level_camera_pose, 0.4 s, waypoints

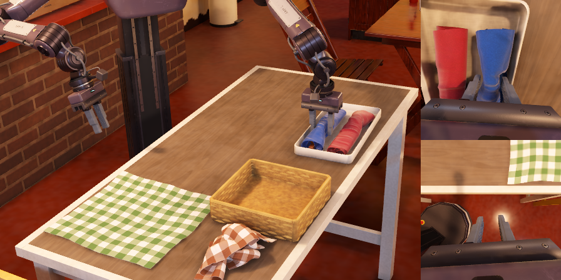R -360 804 1707, 30 94 -17, -42 -3 -91, 29. L 282 873 1757, 2 100 4, -89 0 45, 41. Base. Camera 905, -3 45 89, 100 6 0
R410701677530594483458497409029 L571718689502600504411500545041 B500500500

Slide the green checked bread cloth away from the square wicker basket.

L568700691507600502411505545044
